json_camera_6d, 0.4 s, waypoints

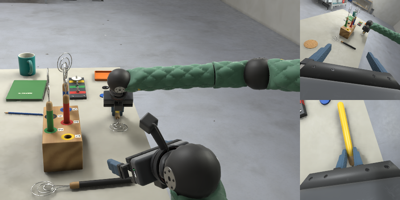R -131 50 1629, -10 57 81, 99 0 13, 19. L -22 111 823, -42 0 91, 87 -27 41, 110. Camera 750, 5 -91 -42
{"right": {"position": [-0.131, 0.050, 1.629], "rotation": [-0.072, -0.820, 0.567, 0.992, -0.001, 0.125], "gripper": 0.019}, "left": {"position": [-0.022, 0.111, 0.823], "rotation": [-0.245, -0.962, -0.118, 0.873, -0.272, 0.405], "gripper": 0.110}}

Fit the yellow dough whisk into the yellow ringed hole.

{"right": {"position": [-0.129, -0.008, 1.601], "rotation": [-0.027, -0.781, 0.624, 0.993, 0.052, 0.107], "gripper": 0.000}, "left": {"position": [-0.022, 0.111, 0.823], "rotation": [-0.244, -0.963, -0.118, 0.873, -0.271, 0.406], "gripper": 0.110}}
